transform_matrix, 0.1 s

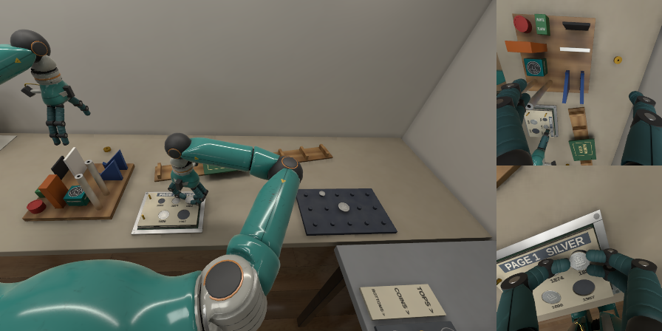R 456 -95 27, -1 -1 -100, -30 -95 1, 20, tips 0 -21 130, 12 17 131, -12 17 131. L 608 261 219, 0 0 -100, 100 0 0, 126, tips 0 83 140, 12 -82 142, -12 -82 142. Base. Camera -32 -229 651, 72 -9 -68, -6 -100 6
right matrix: 0.953 -0.303 -0.007 0.456 -0.303 -0.953 -0.013 -0.095 -0.003 0.014 -1.000 0.027; gripper: 0.020; thumb: 0.000 -0.021 0.130; index: 0.012 0.017 0.131; middle: -0.012 0.017 0.131
left matrix: 0.003 1.000 -0.004 0.608 1.000 -0.003 0.000 0.261 0.000 -0.004 -1.000 0.219; gripper: 0.126; thumb: 0.000 0.083 0.140; index: 0.012 -0.082 0.142; middle: -0.012 -0.082 0.142
base: 0.000 0.000 0.000

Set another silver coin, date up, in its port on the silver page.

right matrix: 0.953 -0.303 -0.002 0.456 -0.303 -0.953 -0.018 -0.095 0.004 0.018 -1.000 0.025; gripper: 0.006; thumb: 0.000 -0.017 0.127; index: 0.012 0.015 0.131; middle: -0.012 0.015 0.130
left middle: -0.012 -0.081 0.142
